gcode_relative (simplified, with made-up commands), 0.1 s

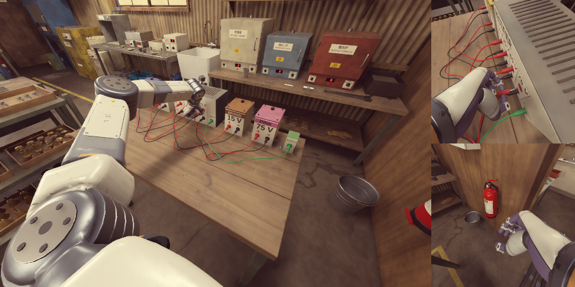R 525 -289 303, 42 28 -86, 55 -84 0, 22, tips 15 29 124, 21 65 126, 4 65 125, -12 66 122, -28 68 109. L 656 601 83, 47 -17 -87, 19 -94 29, 2, tips 18 -34 107, 20 -56 109, 7 -45 62, -10 -43 56, -22 -42 51. Base. Head 39 41. Camera 116 53 548, 59 47 -66, 62 -78 0

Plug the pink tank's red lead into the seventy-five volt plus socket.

T1 G91 G1 X0.0 Y0.0 Z0.0 A0.0 B0.0 C0.0 S21.4
T2 G91 G1 X3.3 Y-0.4 Z0.0 A-0.3 B0.4 C0.2 S0.0
